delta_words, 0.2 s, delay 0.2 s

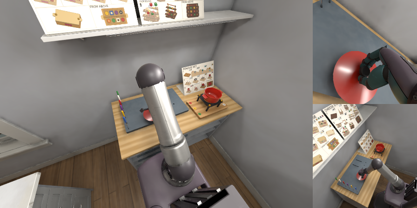R -43 748 549, 0 100 0, -29 0 96, 18, tips 15 29 124, 24 62 125, 5 63 125, -10 42 56, -22 41 51. Base. Camera 832, 0 76 65, 100 0 0

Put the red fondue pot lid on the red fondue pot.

R right 54 up 21 away 14 cw 5 close 15t502522492i498489496m500489495r499501499l500500500 B500500500
